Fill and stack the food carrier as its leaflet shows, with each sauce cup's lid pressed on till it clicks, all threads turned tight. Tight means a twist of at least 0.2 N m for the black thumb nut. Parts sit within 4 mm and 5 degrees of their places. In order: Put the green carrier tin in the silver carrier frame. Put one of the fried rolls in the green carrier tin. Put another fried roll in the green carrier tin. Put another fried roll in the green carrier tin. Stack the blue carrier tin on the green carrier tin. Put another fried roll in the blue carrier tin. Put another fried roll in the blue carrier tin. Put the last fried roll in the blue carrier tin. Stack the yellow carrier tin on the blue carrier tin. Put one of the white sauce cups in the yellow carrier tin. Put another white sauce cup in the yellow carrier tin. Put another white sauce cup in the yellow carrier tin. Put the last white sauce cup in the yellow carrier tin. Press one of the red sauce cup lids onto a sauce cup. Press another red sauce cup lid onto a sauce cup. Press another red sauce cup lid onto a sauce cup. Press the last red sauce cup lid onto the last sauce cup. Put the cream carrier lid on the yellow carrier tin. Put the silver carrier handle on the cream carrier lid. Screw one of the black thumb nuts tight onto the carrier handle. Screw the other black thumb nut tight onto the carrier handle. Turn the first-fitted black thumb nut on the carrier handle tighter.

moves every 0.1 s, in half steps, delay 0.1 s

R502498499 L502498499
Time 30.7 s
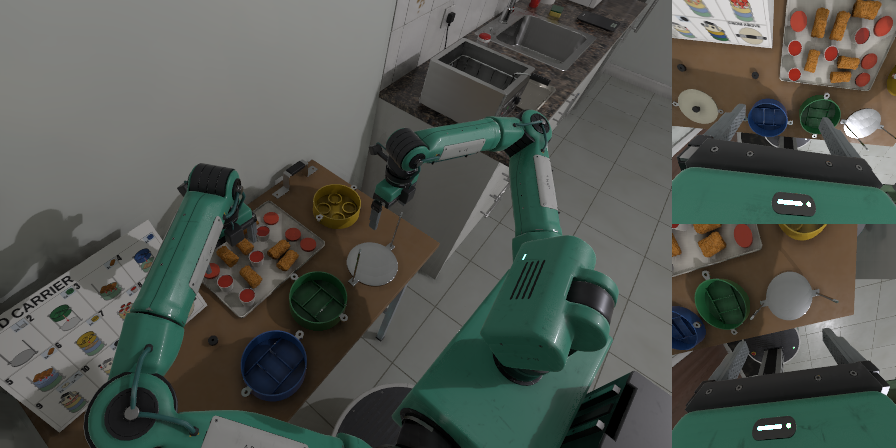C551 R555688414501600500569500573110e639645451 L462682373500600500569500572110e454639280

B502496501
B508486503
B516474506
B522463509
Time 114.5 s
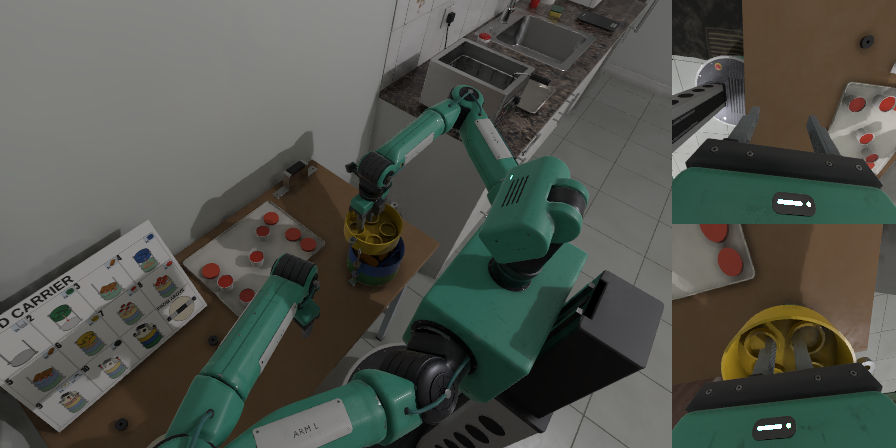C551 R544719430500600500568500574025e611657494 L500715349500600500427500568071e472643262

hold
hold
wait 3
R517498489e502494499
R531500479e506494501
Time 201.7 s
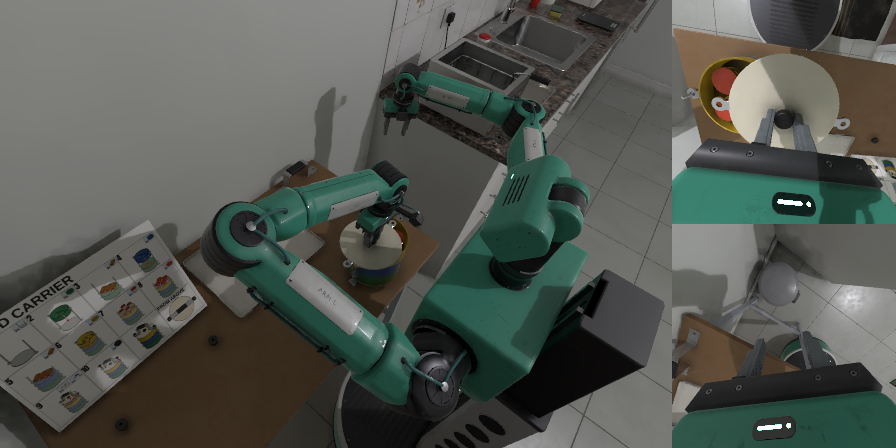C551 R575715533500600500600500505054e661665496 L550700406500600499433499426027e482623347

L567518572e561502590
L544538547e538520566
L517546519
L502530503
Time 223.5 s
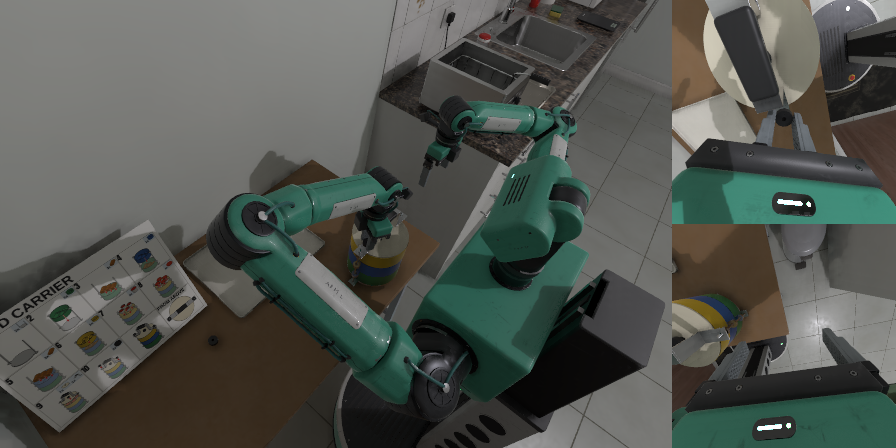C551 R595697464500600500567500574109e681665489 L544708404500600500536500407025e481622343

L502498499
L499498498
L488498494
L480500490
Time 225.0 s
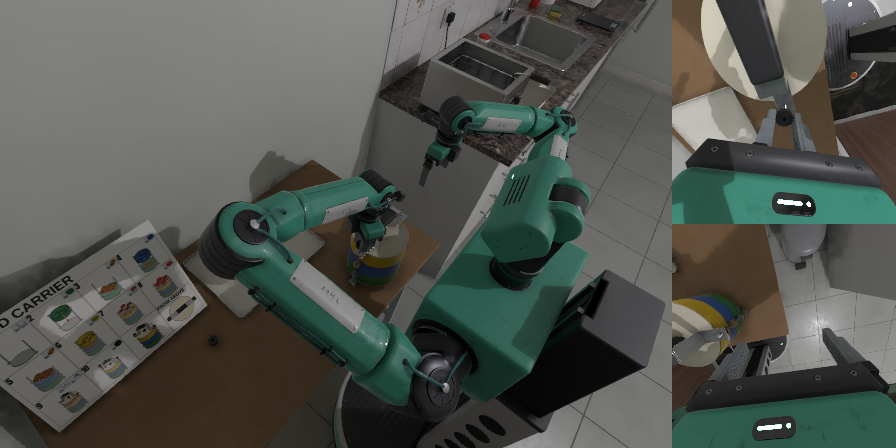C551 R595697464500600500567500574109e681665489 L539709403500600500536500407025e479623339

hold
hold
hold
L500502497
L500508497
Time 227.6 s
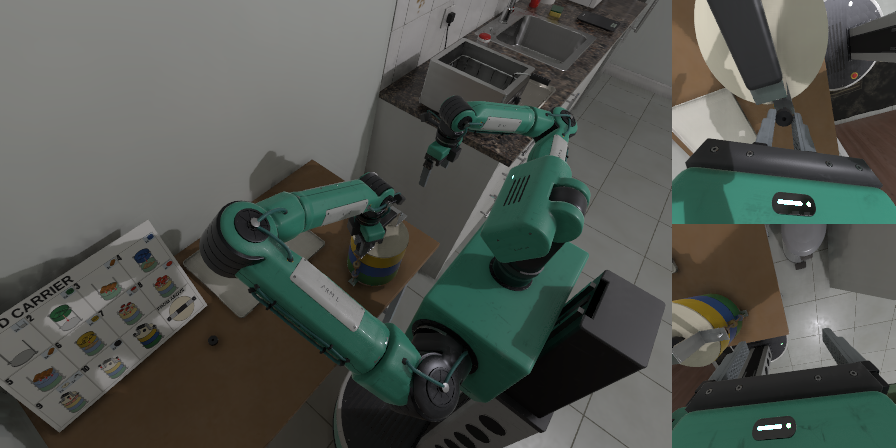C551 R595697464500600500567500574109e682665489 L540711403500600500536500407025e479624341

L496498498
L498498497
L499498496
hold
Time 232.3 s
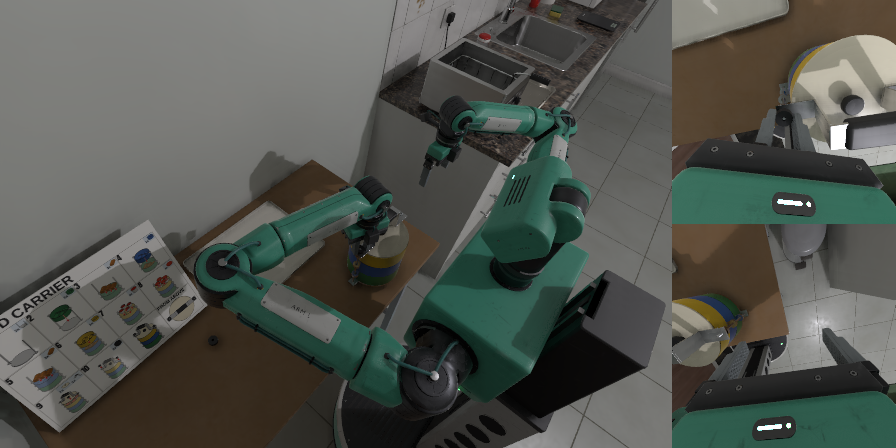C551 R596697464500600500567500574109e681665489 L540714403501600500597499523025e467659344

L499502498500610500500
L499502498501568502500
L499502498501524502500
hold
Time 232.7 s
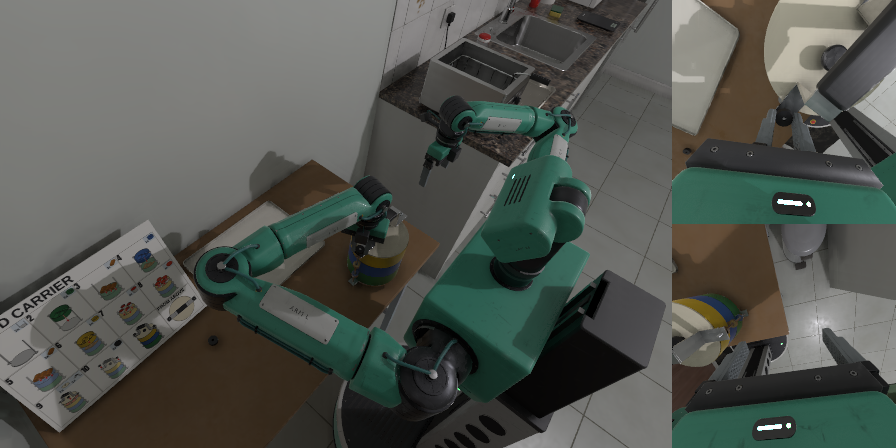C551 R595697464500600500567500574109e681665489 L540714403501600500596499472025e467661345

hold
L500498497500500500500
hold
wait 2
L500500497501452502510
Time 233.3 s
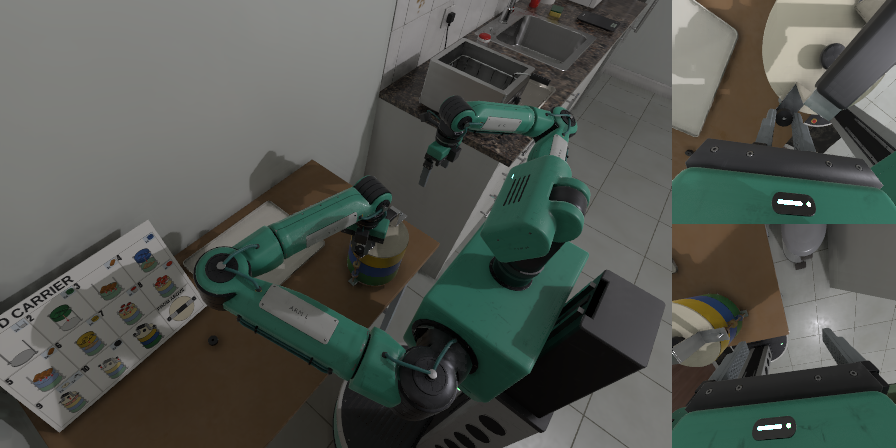C551 R595697464500600500567500574109e682665489 L540714403501600500596499471025e467661345

L500502497500404500500
L500502497500390500500
L499500498500388500500e499484496
L500498497500388500500
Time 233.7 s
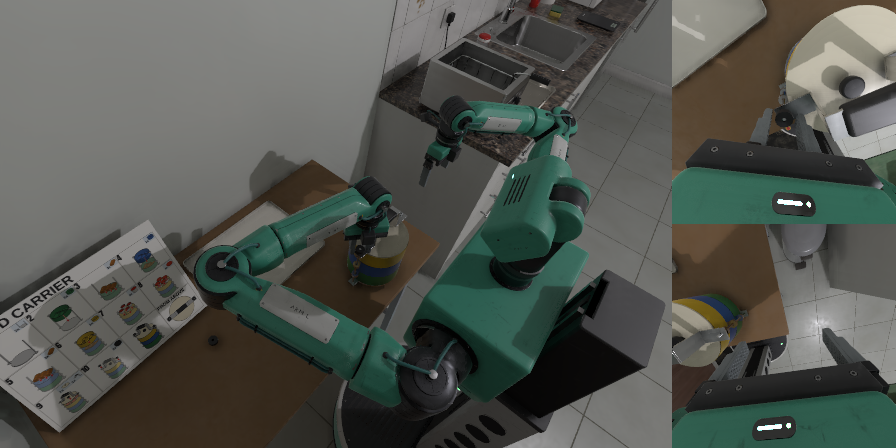C551 R595697464500600500567500574109e682665489 L540715403500600500593500537035e467658344

L500498497500386500500
L500498497502388499500e502482496
L500498497502388499500
L500498497500390500500
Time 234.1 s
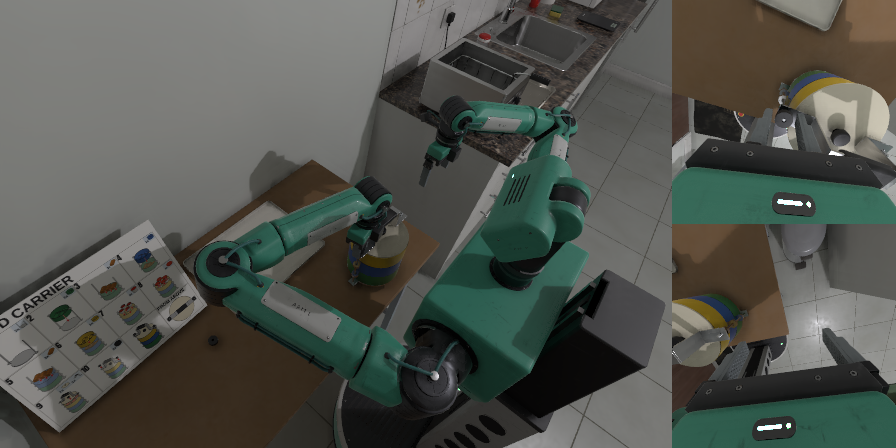C551 R595697464500600500567500574109e682665489 L540714403500600501532499595035e468654344

L500500497500388500500e504478499
L500500497502388499500
L500498497502388499500
L500498497500388500500
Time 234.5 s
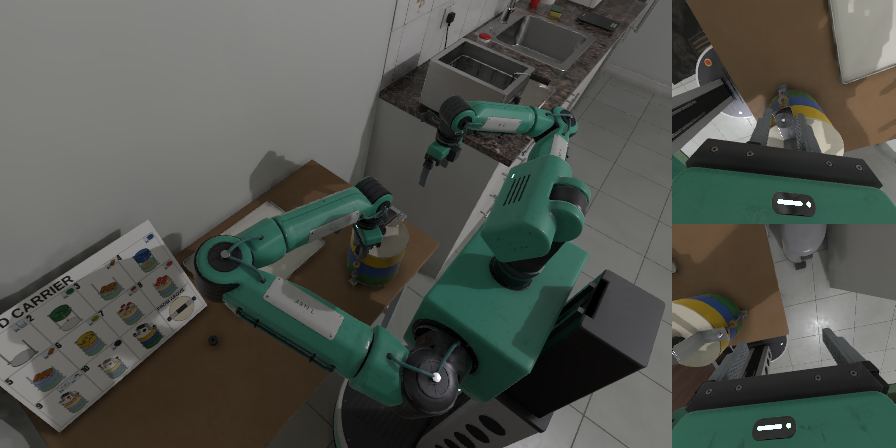C551 R596697464500600500567500574109e682665489 L540715403500600501449499586035e469649343

L500498497500388500500e507474500
L500498497500388500500
L500498497500388500500
L500498497502388499500
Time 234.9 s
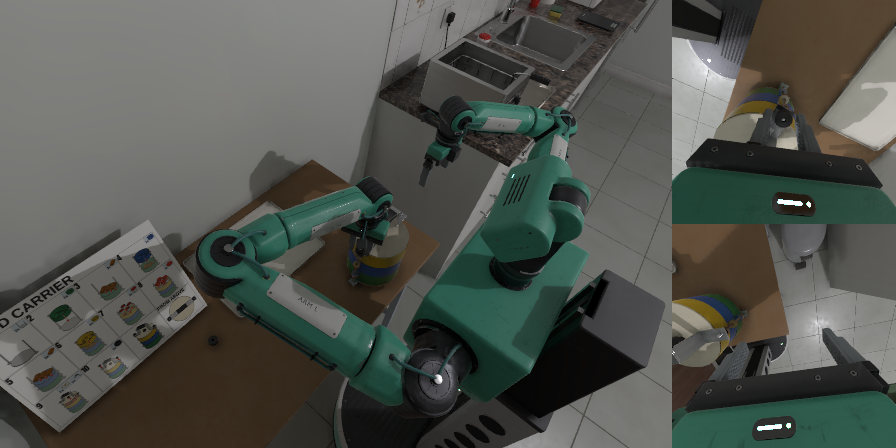C551 R596697464500600500567500574109e682665489 L540715403500600500402500518035e470644343

L500498497502388499500e509468496
L499498496500388500500
L500498497500388500500
L500498497500386500500
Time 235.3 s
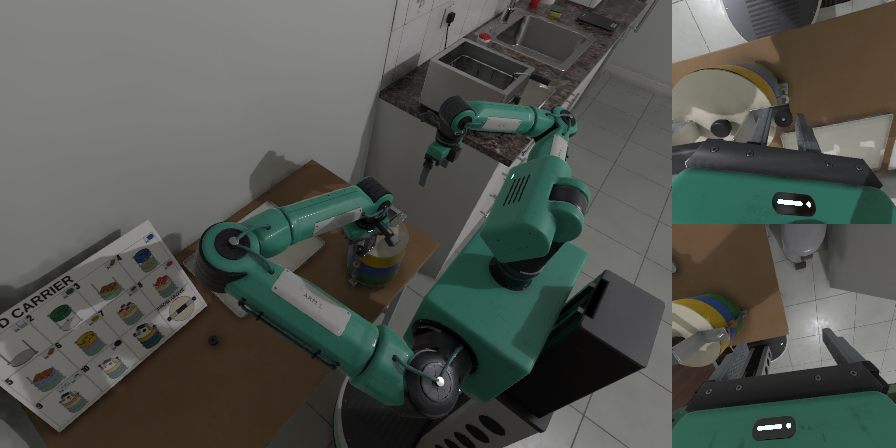C551 R595697464500600500567500574109e682665489 L540715403500600500422500437035e472637342

L500498497500388500500
L500498497500390500500
L500498497500396500500
L500500497500434500500
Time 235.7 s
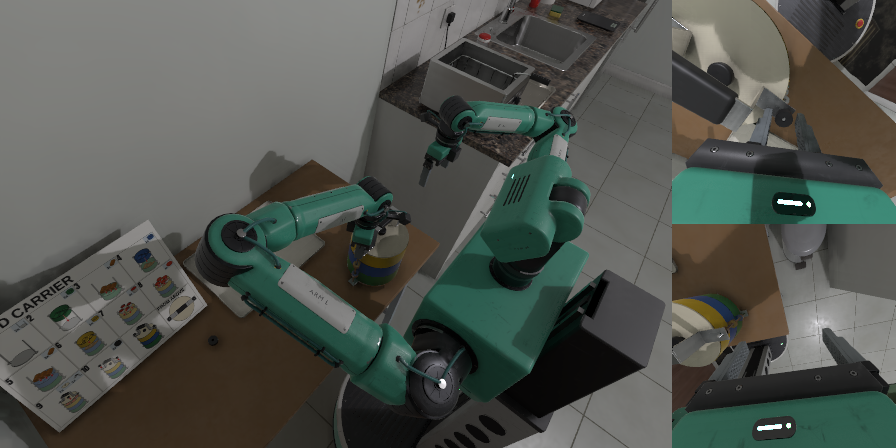C551 R595697464500600500567500574109e682665489 L540714403500600500486500401035e474633342

hold
hold
hold
L500498497500548500466e496510501
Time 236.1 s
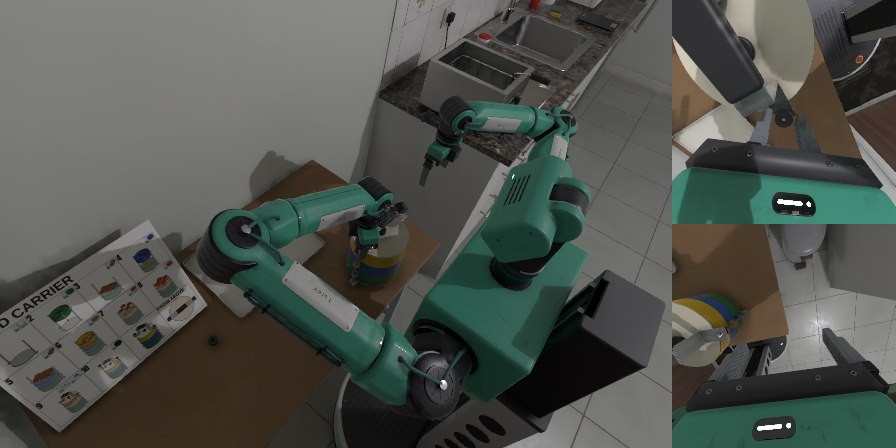C551 R595697464500600500567500574109e681665489 L540715403500600500515500401035e475631342

L500498497500598500500
L500498497500614500500
L500498497500614500500
L500498497500614500500e490526503
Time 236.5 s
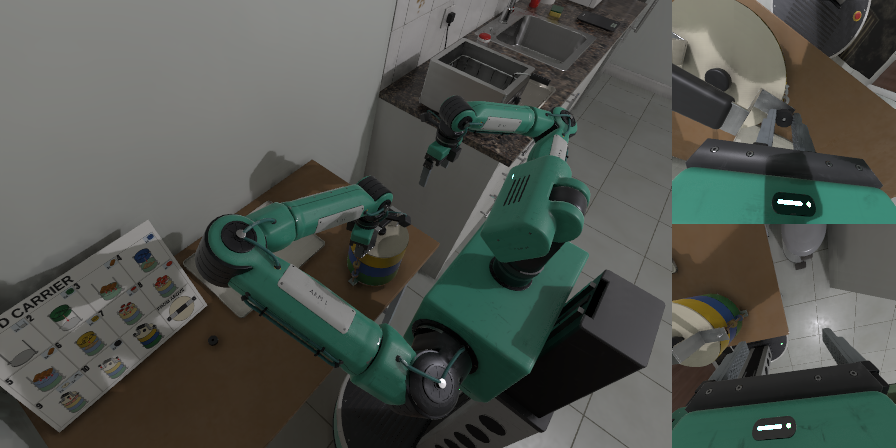C551 R595697464500600500567500574109e681665489 L540715403500600500448500414023e473637343

L500498497500614500500
L499498496501614502500
L499498496500616500500
L499500496500616500500e490528500
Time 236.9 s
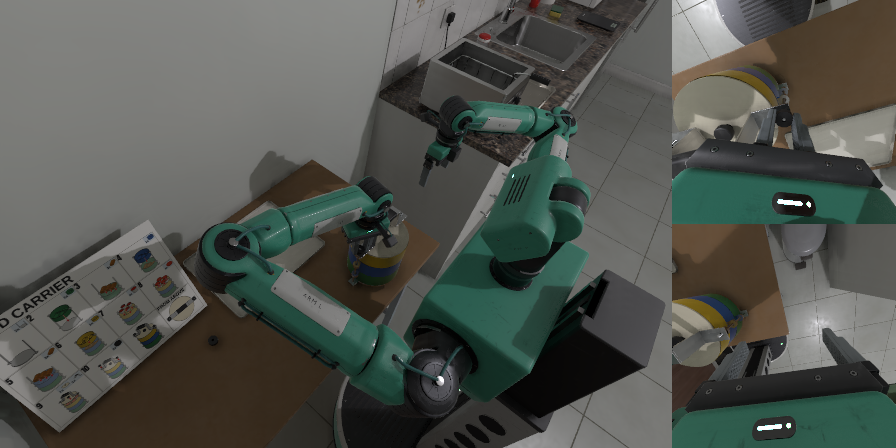C551 R596697464500600500567500574109e682665489 L540715403500600500401500485023e470644343

L499500496500616500500
L499500496500616500500
L499500496500616500500e494524502
L499500496501614502500
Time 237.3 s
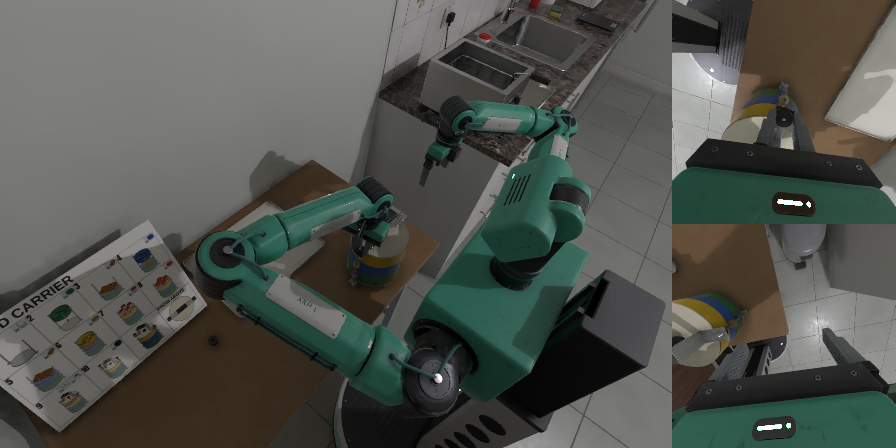C551 R596697464500600500567500574109e681665489 L540715403500600501426500567023e469649343

L499500496501608502500
L498500497501582502500
L498500497500554500500
L498500497501540502500
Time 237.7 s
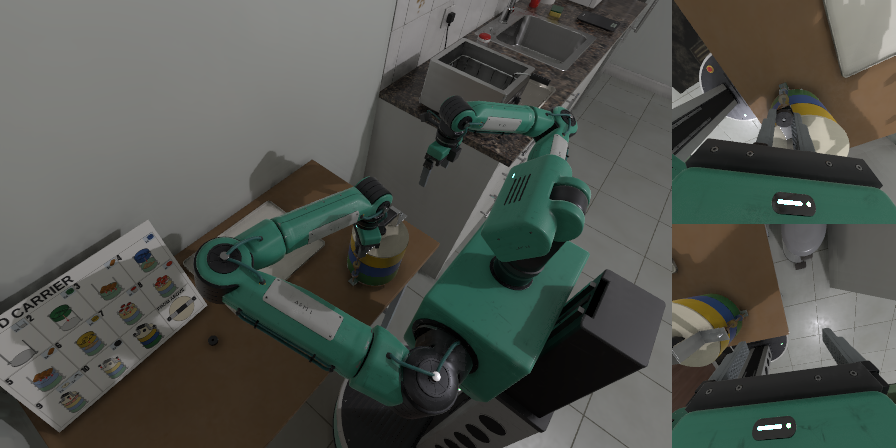C551 R596697464500600500567500574109e682665489 L540715403501600501487500599023e468653344

L498500497501538502500
L498500497500538500500e500502500
L498500497500544500500
L498500497501570502500
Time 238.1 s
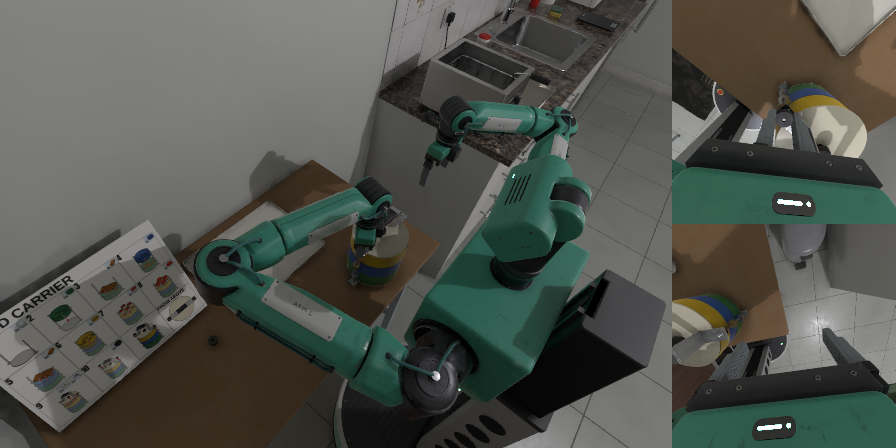C551 R596697464500600500567500574109e681665489 L540715403501600501518499598023e468654344

L498500497501598502500
L498500497501612502500
L498500497501616502500e500514503
L498500497501614502500
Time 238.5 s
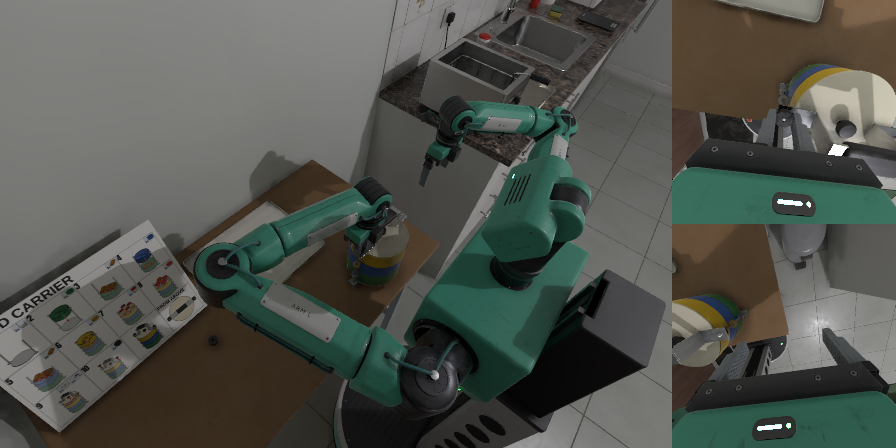C551 R595697464500600500567500574109e681665489 L540715403501600500580499560023e467658344

L499500498501616502500
L500500497500616503500
L500500497500608503500
L500500497501566502500e502502503
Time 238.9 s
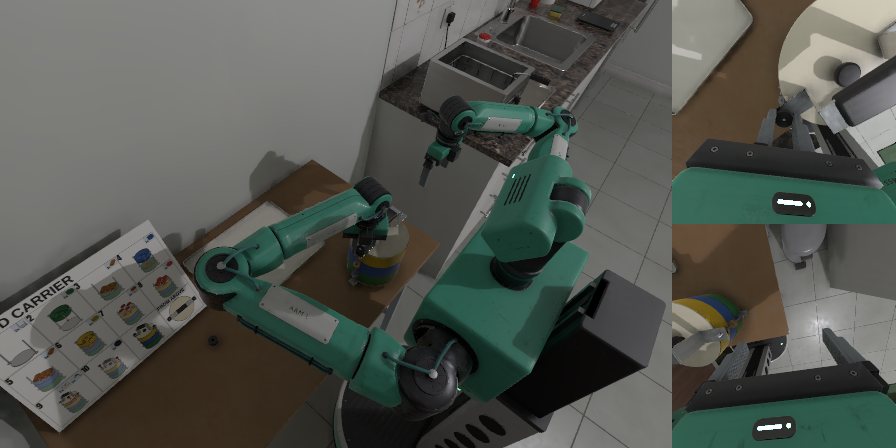C551 R595697464500600500567500574109e681665489 L540715403501600500597499477023e467662345

hold
hold
L500500497500500500500
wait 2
L500500497500452500511
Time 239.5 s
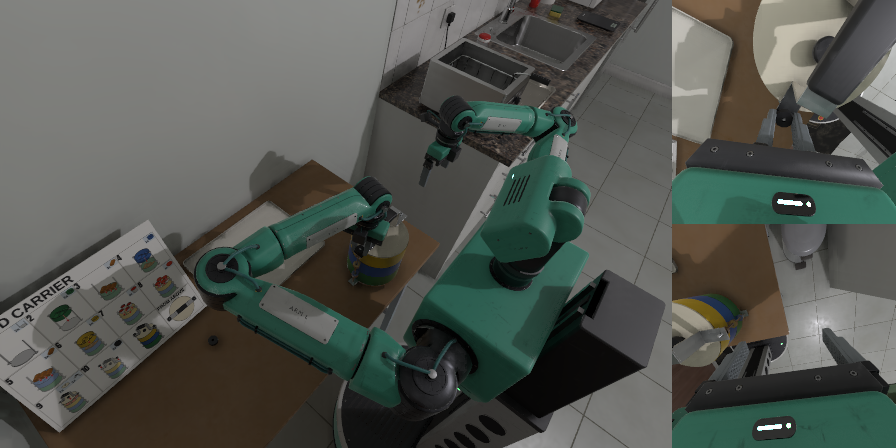C551 R595697464500600500567500574109e682665489 L540715403500600500591500459023e467662345

L500500497500402500500
L500498497500386500500
L500498497500386500500
L500498497502384499500e501480494
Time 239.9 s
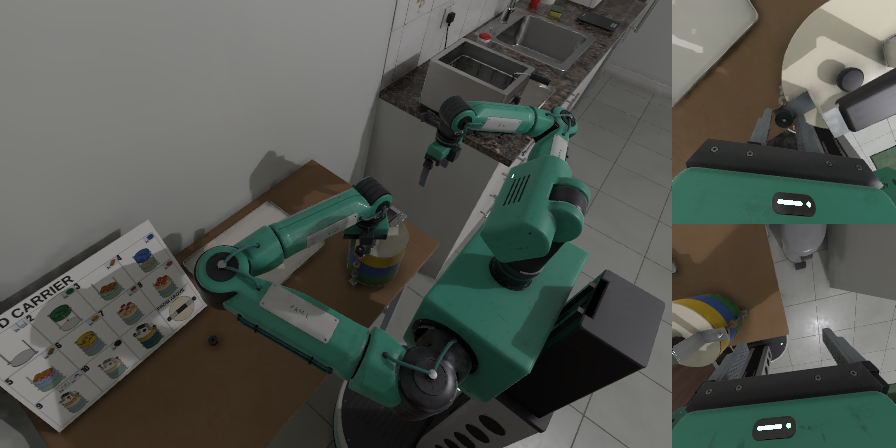C551 R595697464500600500567500574109e682665489 L540715403500600500596500527034e467659345

L500498497502384499500
L500498497500386500500
L500498497500386500500
L500498497502386499500e502480496
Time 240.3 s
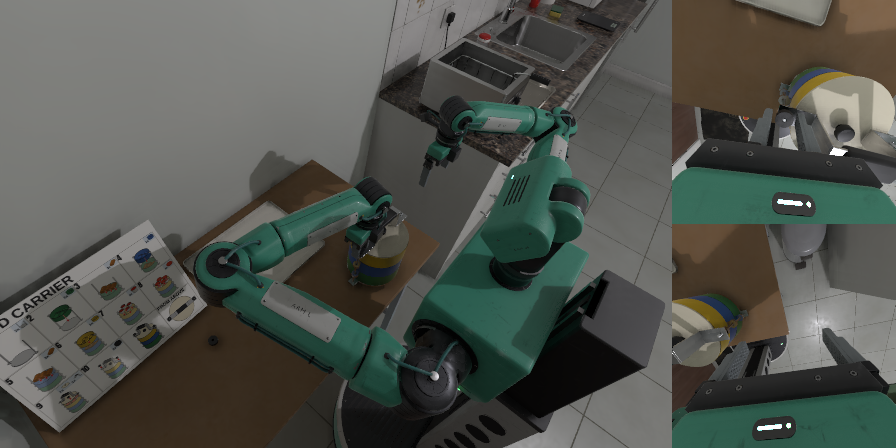C551 R595697464500600500567500574109e682665489 L540715403500600500541500591034e468655344

L500498497502386499500
L500498497500386500500
L499500498500384500500e504478499
L499498498502384499500
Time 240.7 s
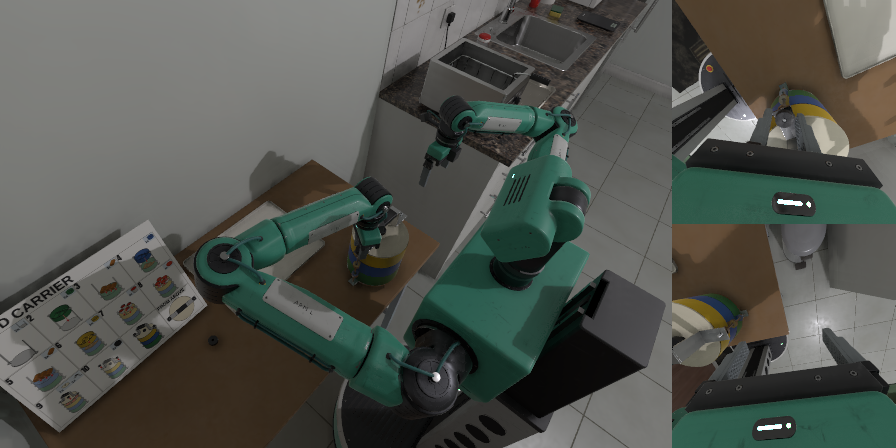C551 R595697464500600500567500574109e682665489 L540715403500600500456500590034e469650344

L500498497502386499500
L499498496500386500500e507476500
L500498497500384500500
L500498497500386500500
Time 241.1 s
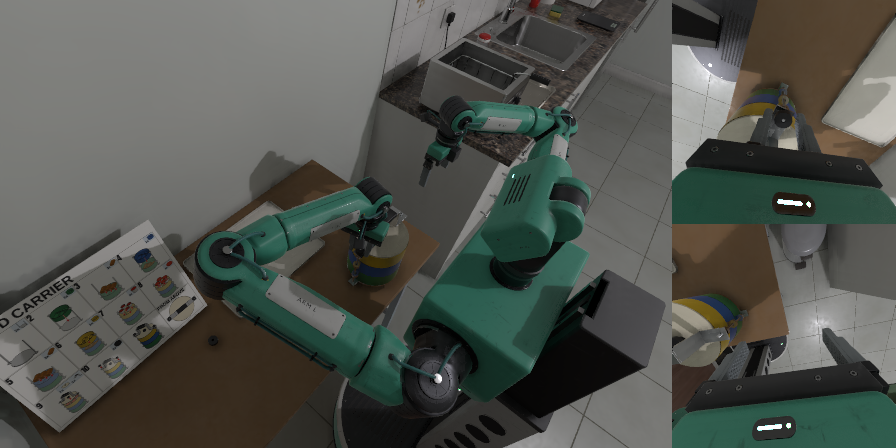C551 R595697464500600500567500574109e682665489 L540715403500600500403500523034e470645343

L500498497502384499500e508476497
L500498497502384499500
L502498496500386500500
L500498497500386500500e513470500
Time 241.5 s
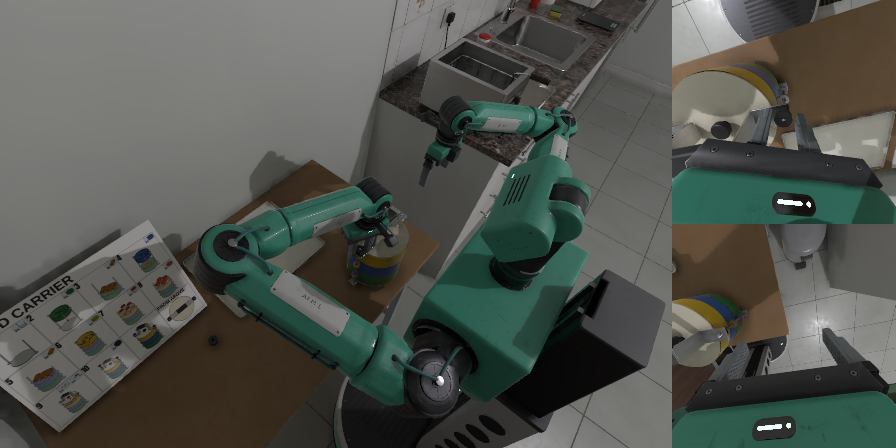C551 R595697464500600500567500574109e682665489 L540715403500600500420500439034e472639343

L500500497500386500500
L500498497500386500500
L500498497502394499500
L500498497500434500500
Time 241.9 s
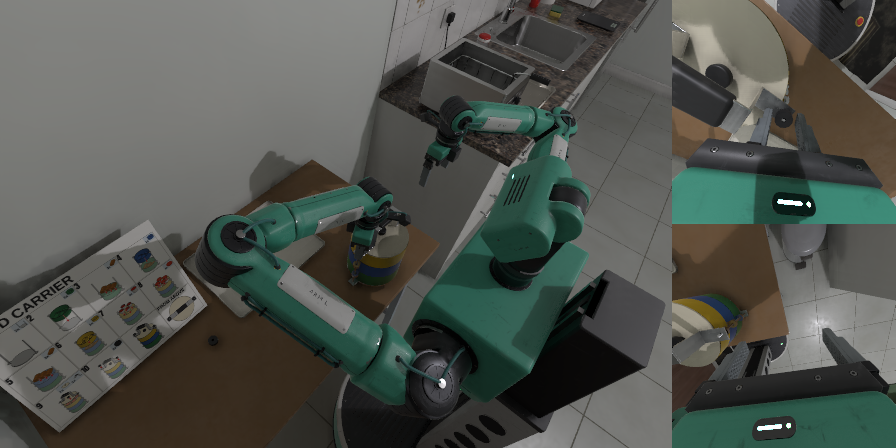C551 R595697464500600500567500574109e681665489 L540715403500600500495500400034e475632342

L500498497500478500500
hold
hold
L500498497500550500466e496510501
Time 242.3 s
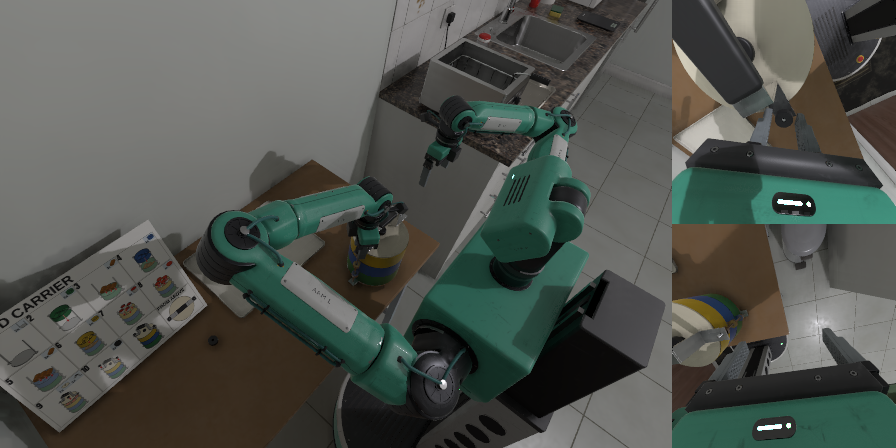C551 R595697464500600500567500574109e681665489 L540715403500600500515500401034e475632342

L500498497500598500500
L500500497500612500500
L500500497500614500500
L500500497500614500500e490528503
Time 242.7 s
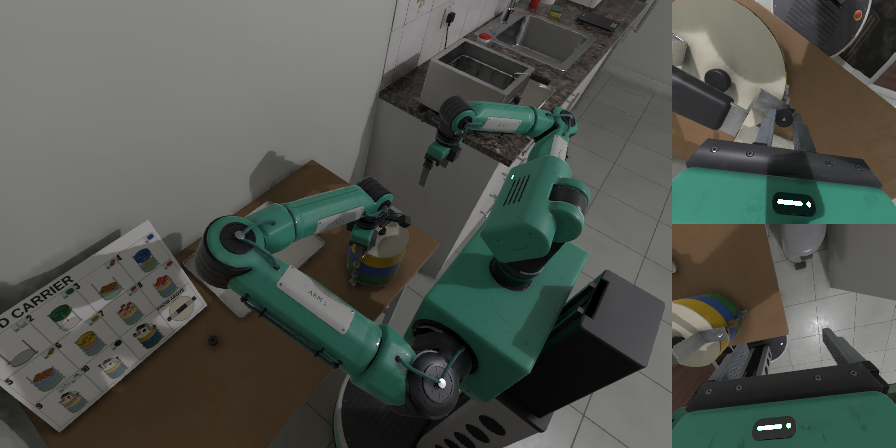C551 R595697464500600500567500574109e681665489 L540715403500600500448500415025e472638343

L500500497501614502500
L499500496501616502500
L499500496500616500500
L499500496498616501500
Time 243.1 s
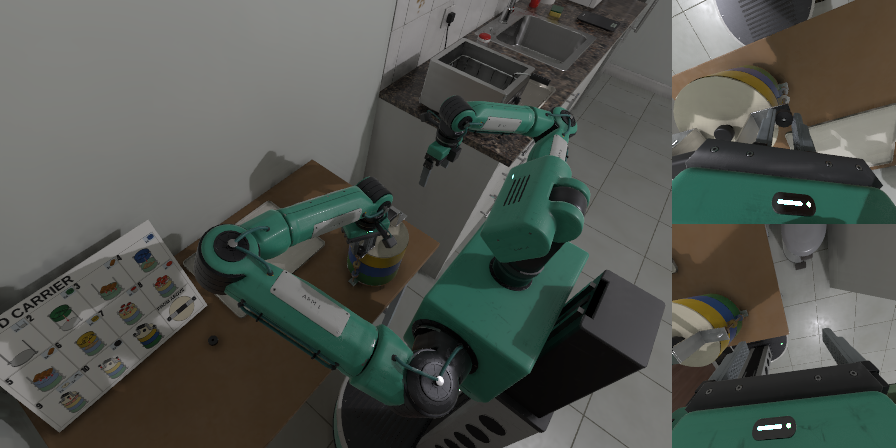C551 R596697464500600500567500574109e682665489 L540715403500600501401500486025e470644343

L499500496500614503500e494524505
L499500496501614502500
L499500496501616502500e497520502
L499500496500614503500
